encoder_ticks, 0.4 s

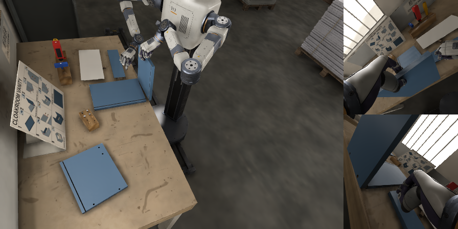R joints -32 71 -46 125 -76 -48 119, 284 -257 913, 46 12 -88, 85 22 47, 0, tips 21 44 80, 18 48 125, 6 44 75, -10 41 66, -23 39 60. L joints 75 11 -91 137 39 -98 88, 310 -72 1117, 0 -1 -100, -85 53 0, 10, tips 17 -34 124, 23 -59 126, 8 -58 125, -10 -43 56, -22 -42 51. Torso joints 859. Base. Camera 1145 578 1888, -59 -27 -76, -59 79 16
1686,2852,1526,3476,1184,1507,3398,0,21,44,80,18,48,125,6,44,75,-10,41,66,-23,39,60,2903,2168,1011,3603,2497,929,3052,10,17,-34,124,23,-59,126,8,-58,125,-10,-43,56,-22,-42,51,859,0,0,2048

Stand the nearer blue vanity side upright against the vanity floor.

1685,2851,1525,3476,1183,1507,3397,0,22,45,81,18,48,125,6,43,75,-10,40,67,-23,39,60,2905,2177,1011,3605,2494,946,3034,0,21,-70,105,20,-41,117,5,-40,115,-11,-42,56,-21,-41,52,859,0,0,2048
